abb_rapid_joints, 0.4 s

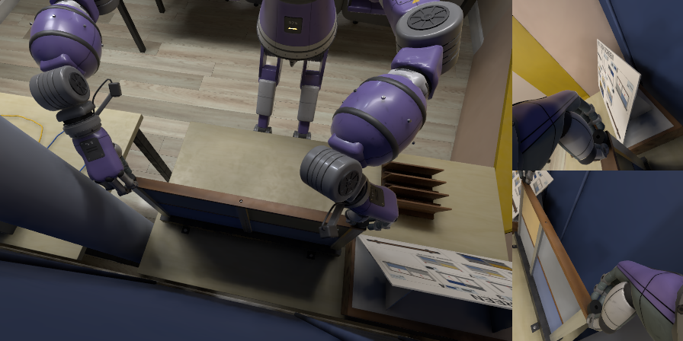R joints 121 56 -101 76 106 -53 -16, 608 -295 1068, 0 0 -100, 84 54 0, 21, tips 15 29 124, 24 65 125, 6 64 126, -10 40 66. L joints 124 16 -115 54 85 -104 128, 612 226 1067, 0 0 -100, 11 -99 0, 21, tips 15 -28 124, 24 -64 125, 6 -64 125, -10 -41 66. Torso joints 471. Base. Camera 799 63 1657, -40 -12 -91, -20 98 -4
T_ROB_R: MoveAbsJ [120.8,56.0,-100.7,76.3,105.9,-52.9,-16.4], vmax, fine, tool0;
T_ROB_R: g_MoveTo 21.2;
T_ROB_R: Set_thumb [15.1,28.6,124.3];
T_ROB_R: Set_index [23.6,65.3,125.0];
T_ROB_R: Set_middle [6.1,64.5,125.7];
T_ROB_R: Set_ring [-10.0,40.4,66.1];
T_ROB_L: MoveAbsJ [124.3,16.1,-115.3,53.5,84.6,-104.2,127.9], vmax, fine, tool0;
T_ROB_L: g_MoveTo 21.4;
T_ROB_L: Set_thumb [15.2,-27.9,124.0];
T_ROB_L: Set_index [23.8,-64.3,125.4];
T_ROB_L: Set_middle [6.2,-64.3,125.3];
T_ROB_L: Set_ring [-9.8,-40.6,65.9];
Set_torso [470.5];
Set_base [0.0,0.0,0.0];

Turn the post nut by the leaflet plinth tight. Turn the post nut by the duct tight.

T_ROB_R: MoveAbsJ [129.0,55.7,-111.7,89.1,78.6,-52.2,37.3], vmax, fine, tool0;
T_ROB_R: g_MoveTo 2.0;
T_ROB_R: Set_thumb [17.4,50.8,117.1];
T_ROB_R: Set_index [21.8,55.4,122.2];
T_ROB_R: Set_middle [6.2,52.9,120.9];
T_ROB_R: Set_ring [-10.0,40.4,63.1];
T_ROB_L: MoveAbsJ [129.5,29.7,-116.0,80.1,73.4,-87.8,108.8], vmax, fine, tool0;
T_ROB_L: g_MoveTo 2.1;
T_ROB_L: Set_thumb [17.4,-49.5,117.1];
T_ROB_L: Set_index [21.9,-54.0,121.5];
T_ROB_L: Set_middle [6.2,-53.6,121.1];
T_ROB_L: Set_ring [-9.8,-40.6,63.4];
Set_base [0.1,-0.1,0.0];
